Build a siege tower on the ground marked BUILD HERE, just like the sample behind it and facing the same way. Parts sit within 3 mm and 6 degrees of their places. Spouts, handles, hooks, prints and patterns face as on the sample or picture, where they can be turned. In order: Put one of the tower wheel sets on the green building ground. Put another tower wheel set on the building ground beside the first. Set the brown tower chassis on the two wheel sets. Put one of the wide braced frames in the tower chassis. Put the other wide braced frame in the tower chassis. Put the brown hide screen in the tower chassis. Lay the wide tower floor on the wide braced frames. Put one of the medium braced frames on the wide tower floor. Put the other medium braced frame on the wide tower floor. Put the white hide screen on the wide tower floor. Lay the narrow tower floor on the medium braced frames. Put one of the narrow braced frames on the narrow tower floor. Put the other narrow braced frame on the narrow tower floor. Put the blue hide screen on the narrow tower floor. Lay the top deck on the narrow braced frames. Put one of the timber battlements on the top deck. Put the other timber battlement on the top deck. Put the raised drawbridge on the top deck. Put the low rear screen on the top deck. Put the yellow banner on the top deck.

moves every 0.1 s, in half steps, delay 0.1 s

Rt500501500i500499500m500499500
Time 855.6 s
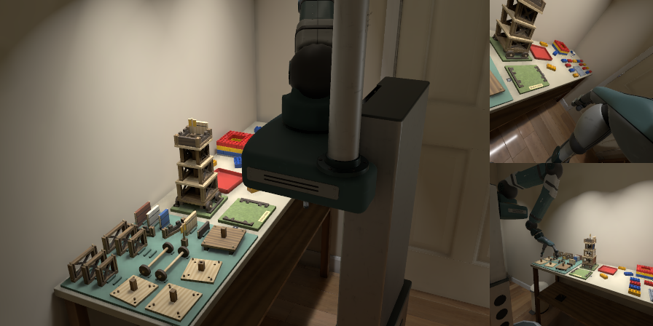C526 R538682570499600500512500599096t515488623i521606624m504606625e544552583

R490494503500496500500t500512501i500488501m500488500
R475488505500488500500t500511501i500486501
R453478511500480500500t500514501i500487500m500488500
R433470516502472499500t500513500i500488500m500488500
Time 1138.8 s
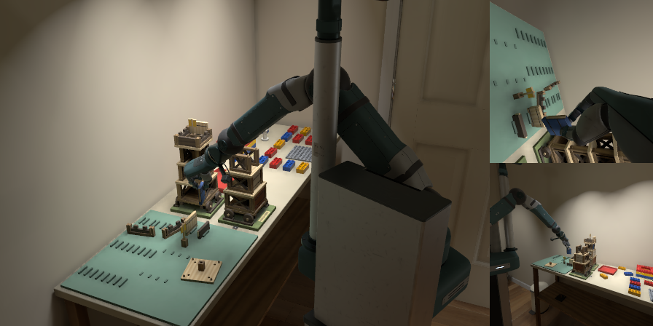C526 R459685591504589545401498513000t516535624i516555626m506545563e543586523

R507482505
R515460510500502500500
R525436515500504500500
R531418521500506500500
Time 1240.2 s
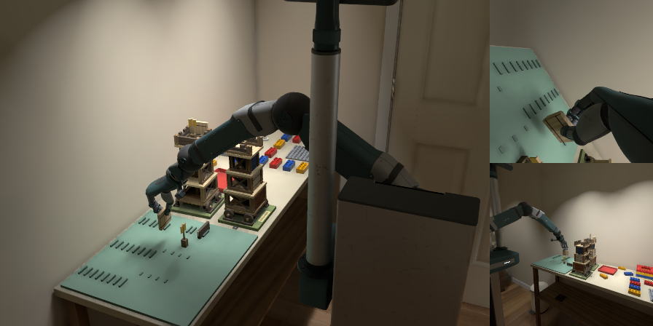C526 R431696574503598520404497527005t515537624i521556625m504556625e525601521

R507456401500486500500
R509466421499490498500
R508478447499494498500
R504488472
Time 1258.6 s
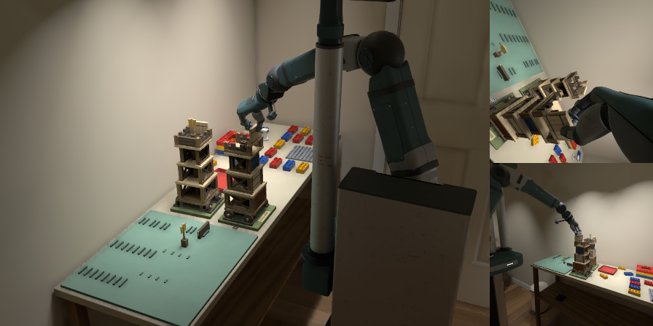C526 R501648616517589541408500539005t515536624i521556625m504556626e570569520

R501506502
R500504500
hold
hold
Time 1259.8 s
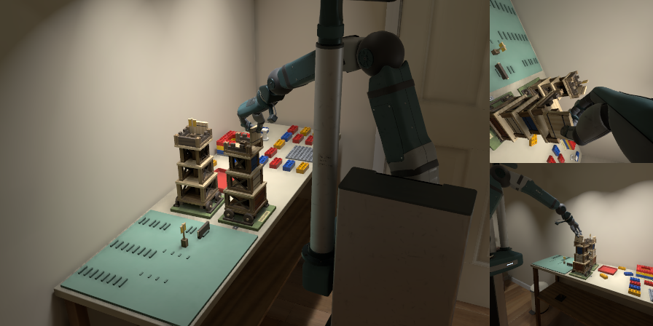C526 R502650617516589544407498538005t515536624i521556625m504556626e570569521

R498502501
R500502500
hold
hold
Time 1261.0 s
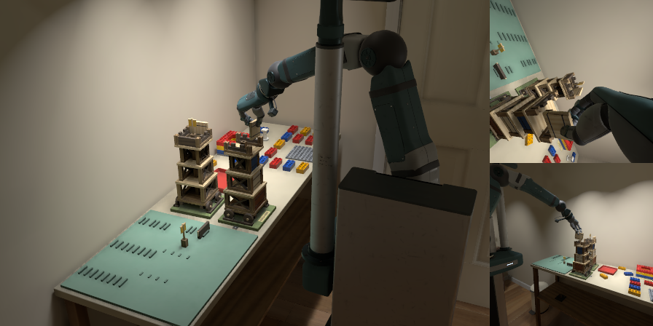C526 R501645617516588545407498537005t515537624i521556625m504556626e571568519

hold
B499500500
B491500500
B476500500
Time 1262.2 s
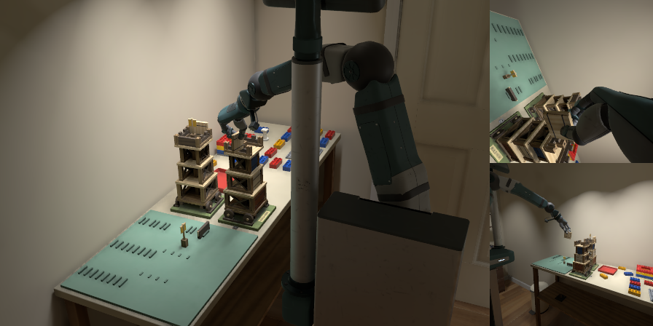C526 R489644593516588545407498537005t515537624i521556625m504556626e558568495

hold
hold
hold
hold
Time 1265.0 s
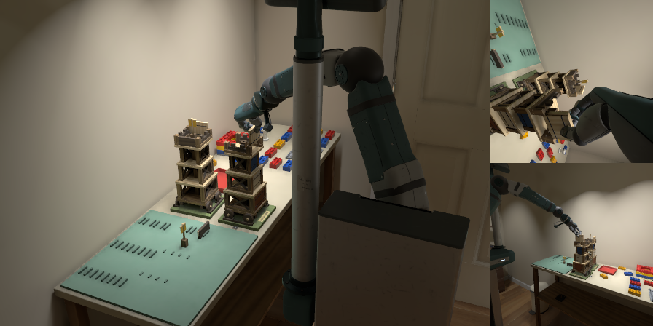C526 R500650617522581555408498540004t514536624i521556625m504556625e557574508

hold
R502500499
hold
hold
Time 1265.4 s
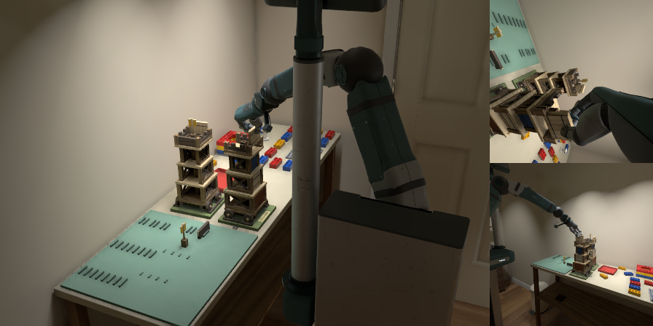C526 R500651617522581554409497541004t514536624i521556625m504556625e557574508

hold
R500506500
R500512500
R500516500
R500514500
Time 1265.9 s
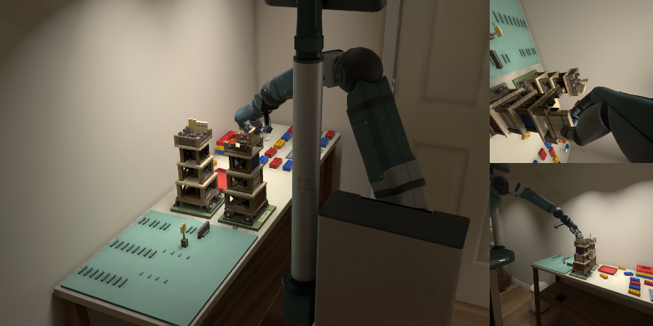C526 R500652617522581554409497541004t514536624i521556625m504556625e556575509

hold
hold
hold
R503510501498502501500
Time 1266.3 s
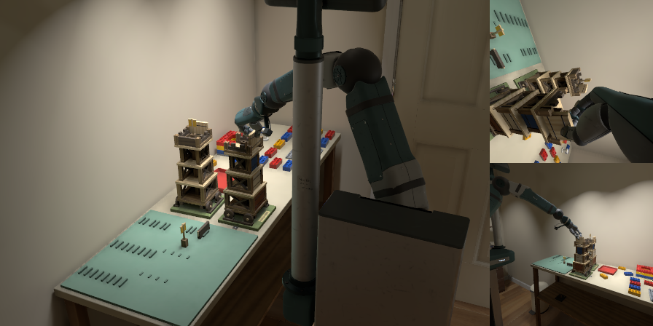C526 R500654617522581554409497541004t514536624i521556625m504556625e556575509

R503518501497504502500
R501518502
R501512502
R500508500
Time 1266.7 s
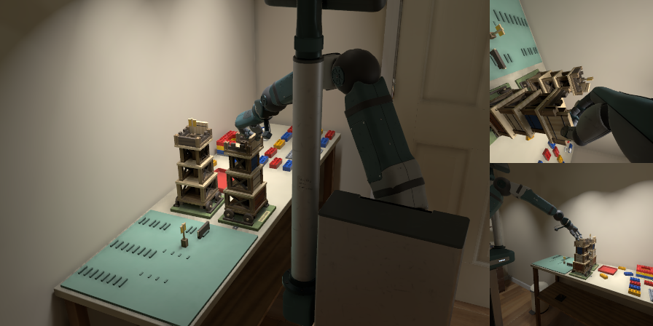C526 R500657618522582552409497542004t514536624i521556625m504556625e556576510

hold
R500502500
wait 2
R503502501
R502502503
R502502503
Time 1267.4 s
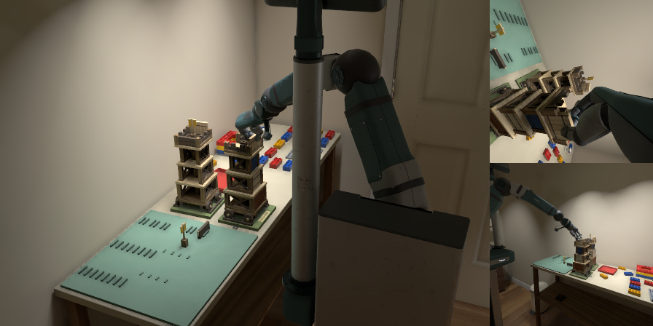C526 R501657618522582552409497542004t514536624i521556625m504556625e555576511

Rt501509498i500493497m501497500
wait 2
Rt500505499i500497499m500499499
Rt500500499i499500500m499500499
Rt500498499i500502500m499502499
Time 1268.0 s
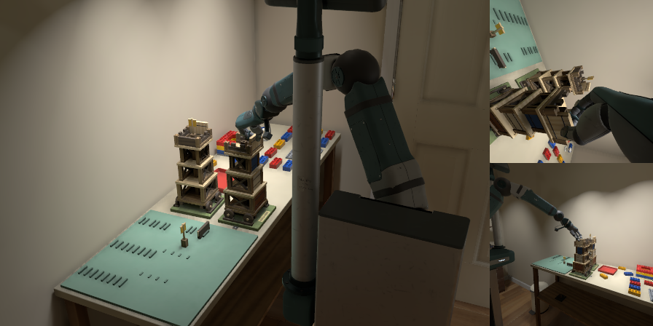C526 R501657618522582552410497542005t514536624i521556625m504556626e555576511

Rt500496500i500504500m500504500
Rt500494500i500507500m500508500
Rt501495500m500506500
Rt501498500i500504500
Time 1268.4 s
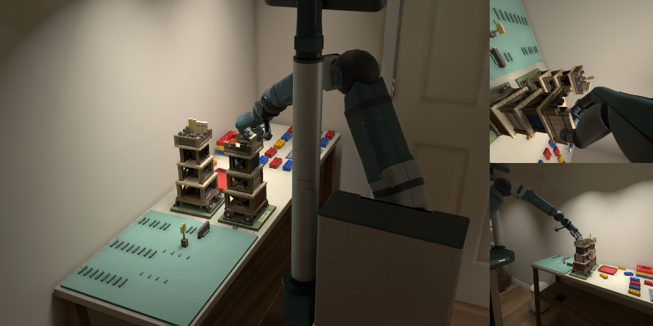C526 R501658618522582552410497542016t514531624i521561625m504562625e555576511

hold
hold
hold
R500490500
R500472500
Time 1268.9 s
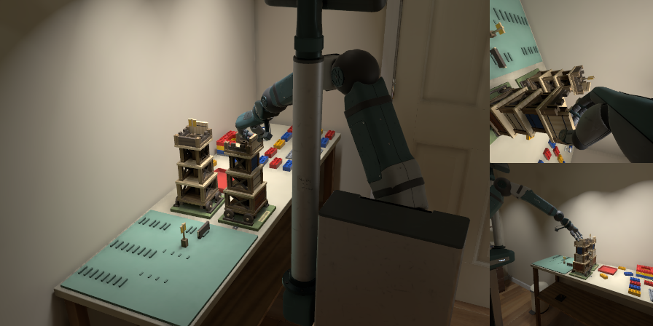C526 R501658618522582552410497542019t515530624i521564625m504564625e555576511

R499456498
R495448496498500501500
R476456486495500503500
R444478468491500508500
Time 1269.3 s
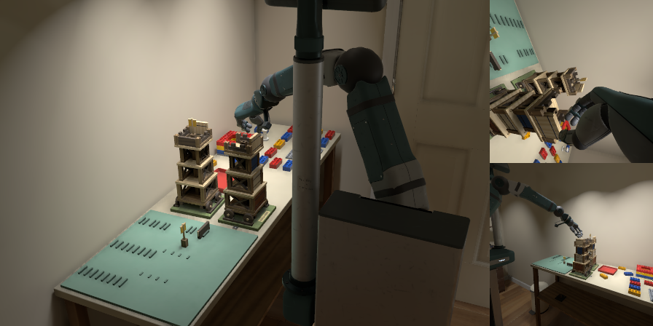C526 R500648617522583552410497543019t515530624i521564625m504564625e557575509

R422500453486498508500
R410514446483498507500
R409528447483498507500
R412546449484498509500
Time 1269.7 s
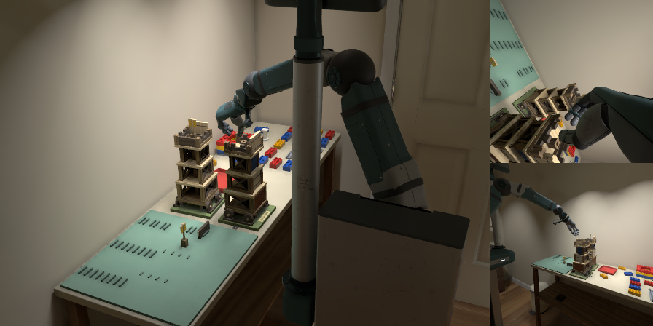C526 R483649607516589543409496542019t515530624i521564625m504564625e552575507

R424566454488498507500
R438584462489498504500
R453596472490500503500
R465604479493500504500
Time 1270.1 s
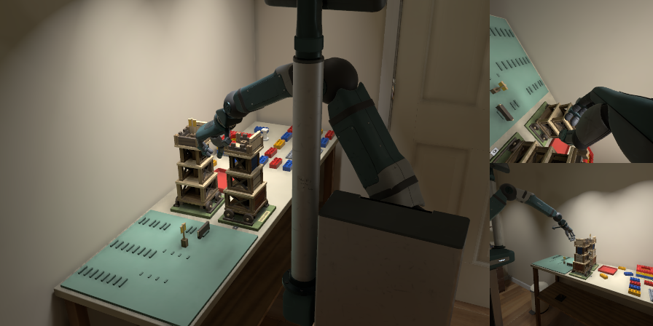C526 R469664599512593534409497541019t515530624i521564625m504564625e544580510

R471608482
R474608483497500502500
R474608483494500501500
R474608483
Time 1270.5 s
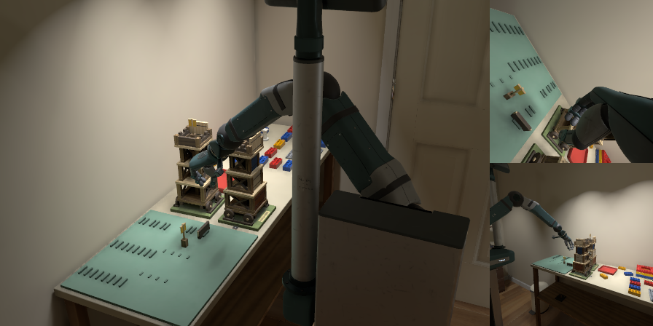C526 R463687595511595531409497542019t515530624i521564625m504564625e536588515

R478602485497500502500
R484592489
R489578493
R495562496
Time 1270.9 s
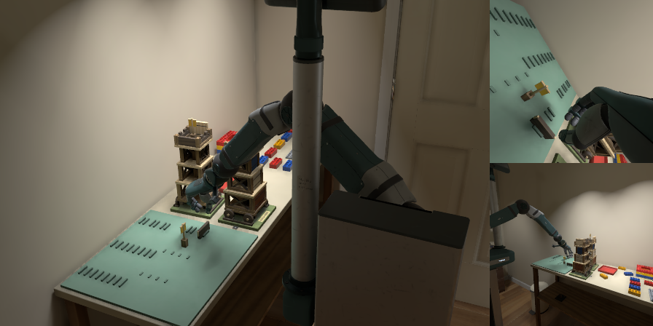C526 R459708592510595528409497542019t515530624i521564625m504564625e529599521

R499538498500500500500
R499514498
R499502498
hold
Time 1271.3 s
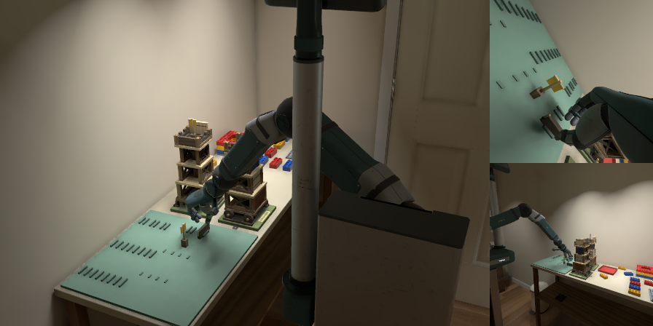C526 R458715592510595528409497541019t515530624i521564625m504564625e526605523

hold
R501514502
R502528499502498499500
R500536500
R500534500
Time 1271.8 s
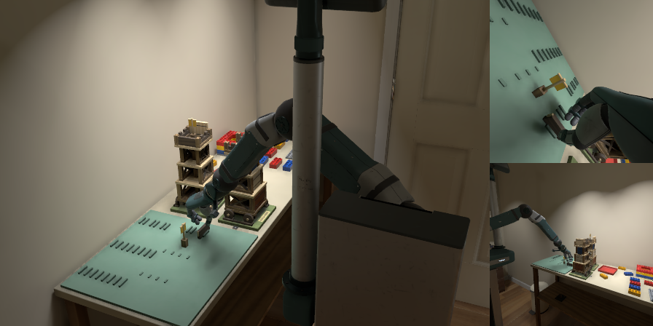C526 R458718592510595529409497541019t515530624i521564625m504564625e525607524

R502520499
R502508499
hold
hold
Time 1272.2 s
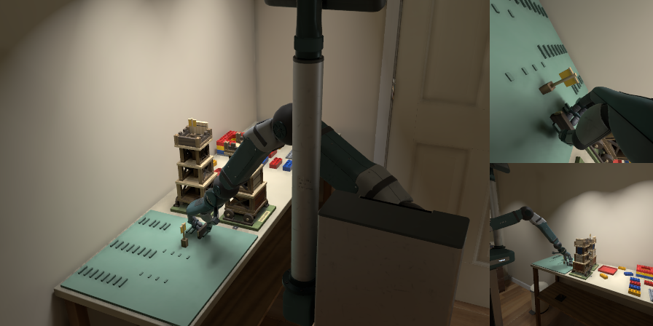C526 R458723592510595529409498541019t515530624i521564625m504564625e524610525

R500498500t500504500i500496500m500495500
hold
Rt500504500i500496500m500495500
Rt500504500i500496500m500495500
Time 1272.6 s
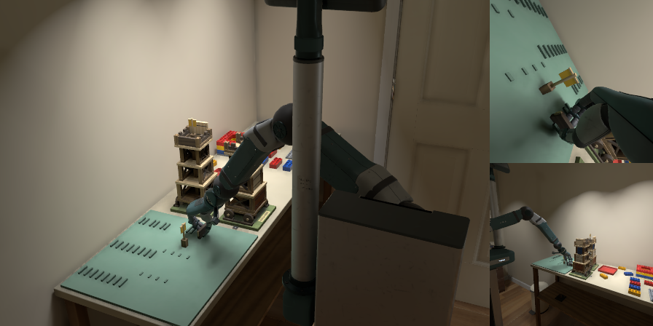C526 R458723592510595529409498541012t515533624i521560625m504560625e524610525

Ri500496500m500495500
Rt500503500i500495500m500494500
Rt500499500i500495500m500499499
Rt500503499i500499499m501499499
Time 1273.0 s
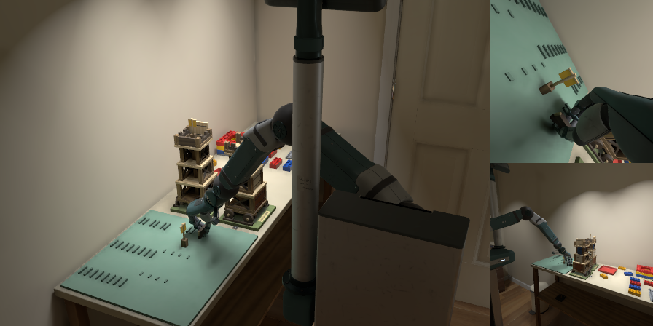C526 R458723592510595529409497541006t515534625i521556626m503555626e524610525

Rt501508497i500498498m501498498
Rt501512497i500496498m500497499
R500496500t501510497
R500478500
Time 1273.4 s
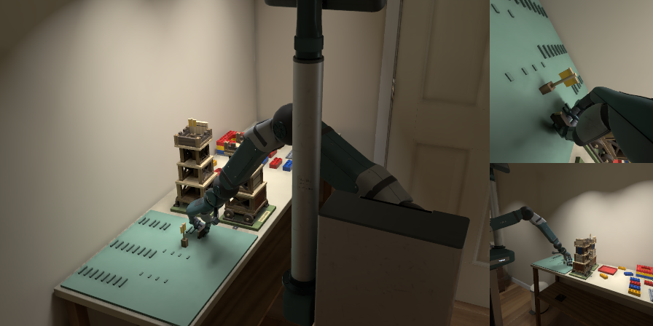C526 R458723592510595529409498541005t515536624i521557625m504556625e524610525

R500454496i499494498m501496498
R499434487500498500500
R495424473500496500500
R490428450500492500500
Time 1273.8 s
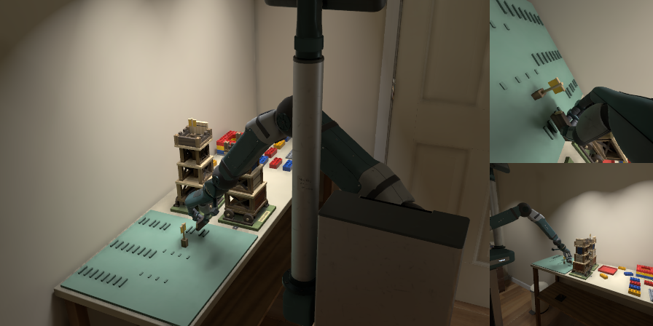C526 R458712590510595529408497540005t515537624i521557625m504556625e526604522

R485440430500490500500
R480458410500486500500
R477474398500484500500
R478482395500484500500
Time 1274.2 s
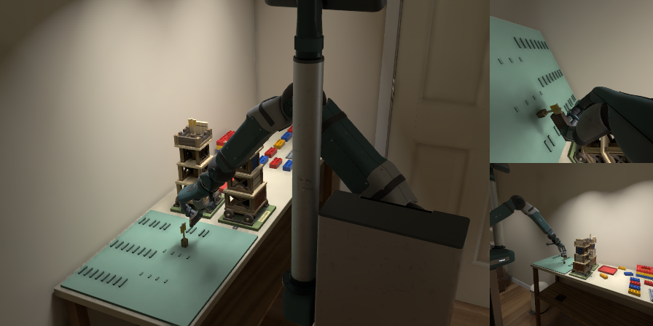C526 R455701574507595530405497532005t515537624i521557625m505556625e529592513

R480484398498484501500
R482486418500486500500
R486492441499490498500
R492496470
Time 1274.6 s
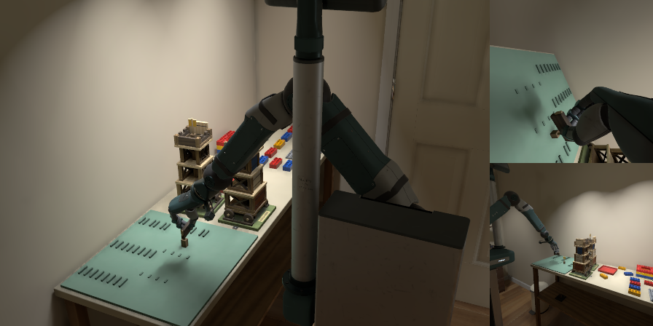C526 R451698556503595531402496521005t515537624i521557625m505556625e529586503

R496500489
hold
R499500498500500500500
B501500500
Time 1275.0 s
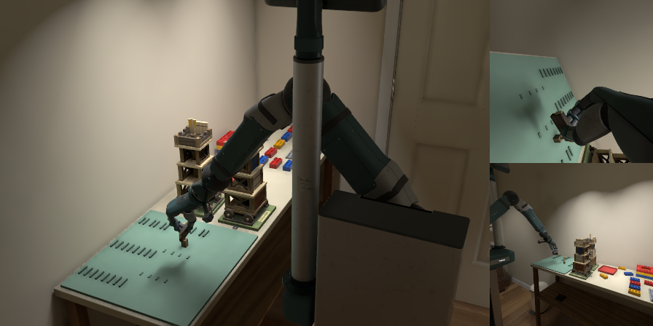C526 R450698553503595530402497520005t515537624i521557625m505556625e529585502

B508500502
B520500505
B535500509
B548500511
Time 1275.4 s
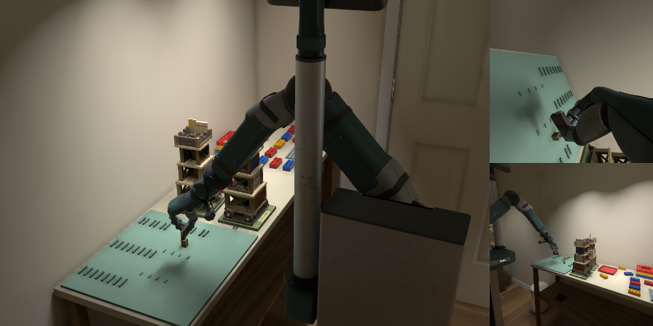C526 R451698557503595531402497519005t515537624i521557625m505556625e531585505

B556501514
B560501515
B560501514
B557501512
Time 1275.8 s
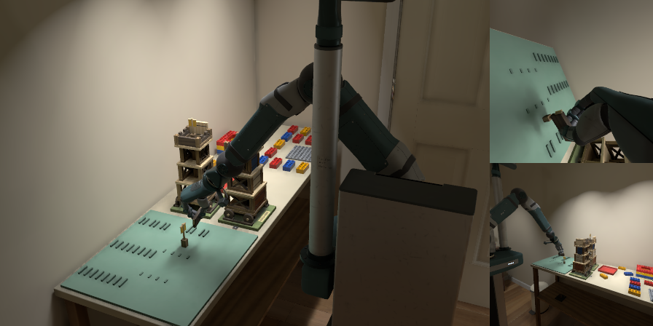C526 R458698573502595531401497515005t515537624i521557625m505556625e539585523

B549501512
B538500508
B524500504
hold
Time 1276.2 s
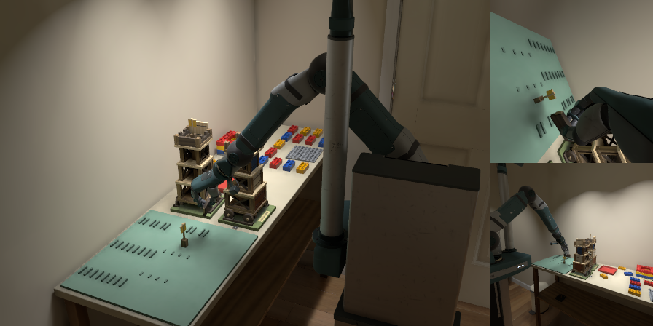C526 R464698588501595531401497512005t515537624i521557625m505556625e546585541

hold
hold
hold
hold
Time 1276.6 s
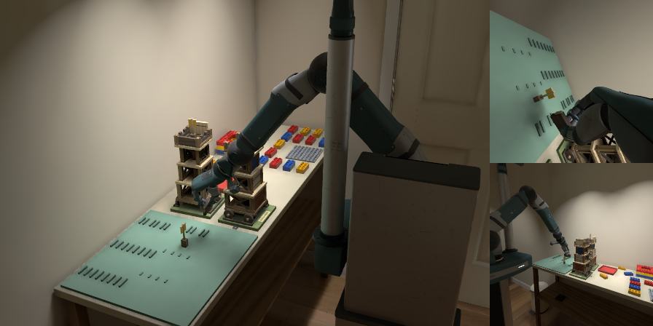C526 R464698587501595531401497512005t515537624i521557625m505556625e547585543

hold
hold
hold
R501496502
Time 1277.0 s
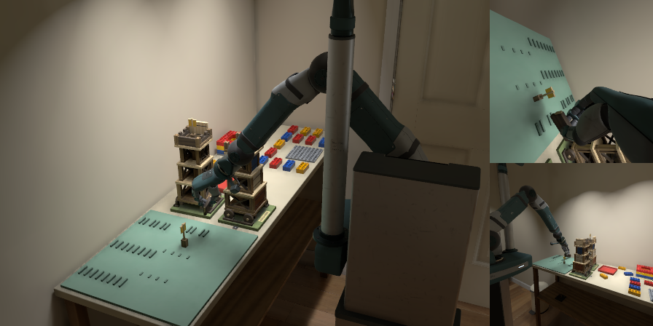C526 R464698588501595531401497512005t515537624i521557625m505556625e547585543

R503480505
R505460509500502500500
R509434516500504500500
R510414522500504500500t500507498
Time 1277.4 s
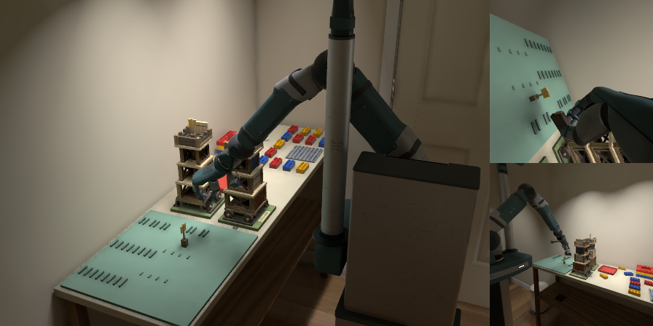C526 R465692589501595531401497513005t515537624i521557625m505556625e549583542

R511402523499504498500
R512400525499506498500
R513400527499506498500
R515400530499506498500
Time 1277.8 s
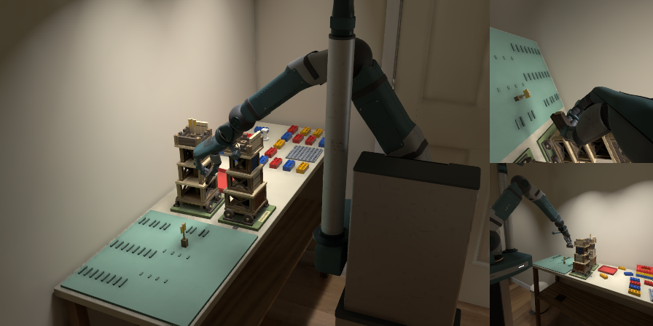C526 R467672594503595530401498517005t515536624i520556625m505556625e558576539

R521406539500508500500
R525414550500510500500
R531430565501512497500
R537444578500514496500
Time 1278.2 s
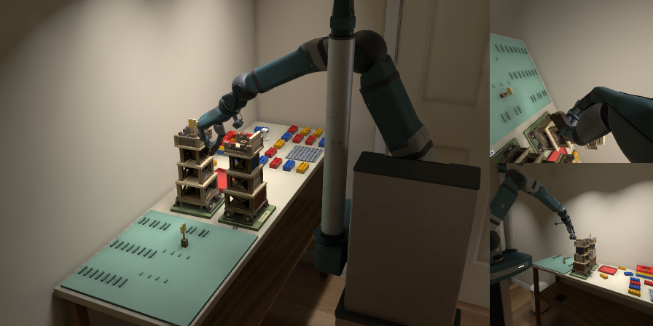C526 R471652603505595530403498523005t515536624i520556625m505556625e565572537

R542462587498516497500
R545476589499516498500
R543498581499514498500
R535518568499512498500
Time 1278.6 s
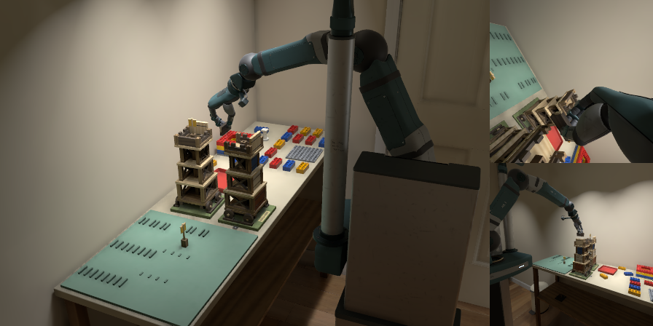C526 R480645620511595528406501534005t515536624i520556625m505556625e567573542

R520532542
R509536516
R504522502
hold
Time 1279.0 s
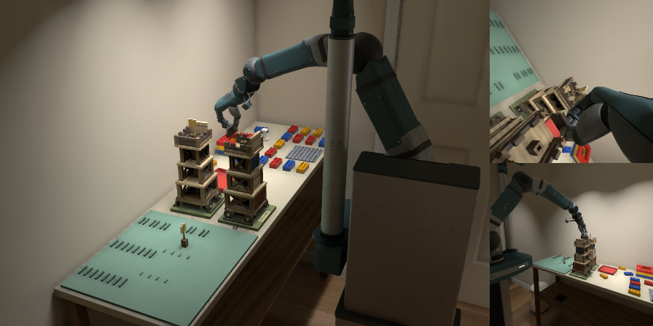C526 R483652627513595527407502538005t515536624i520556625m505556625e566575547

hold
R500502500495508503500
R500504500491514505500
R500508500493510504500
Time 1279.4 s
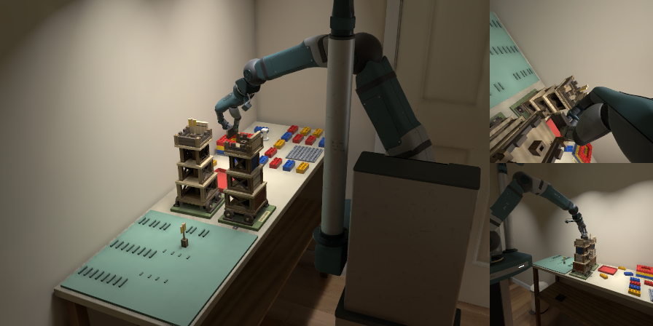C526 R483652627512596524409501541005t515536624i520556625m505556625e565575547

R500510500
R501508502500502500500
R503504505
R503504505502500499500
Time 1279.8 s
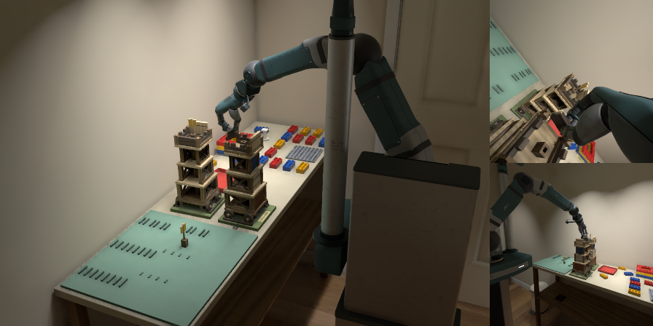C526 R483654628512597522410501544005t515536624i520556625m505556625e565576548

R500506500503496498500
R500508496504492495500
R500510496506490494500
R498506497505492497500
